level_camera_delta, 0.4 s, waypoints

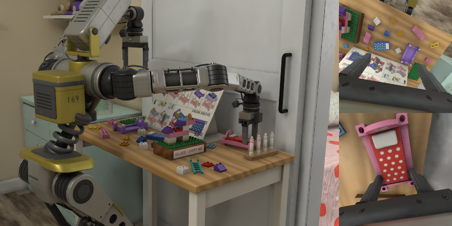R 328 461 1612, 0 100 0, 64 0 77, 65. L -143 175 1743, 0 100 0, -74 0 68, 110. Base. Camera 498, 0 21 98, 100 -1 0

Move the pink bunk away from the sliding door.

R500489500500500500500 L500500500 B500500500
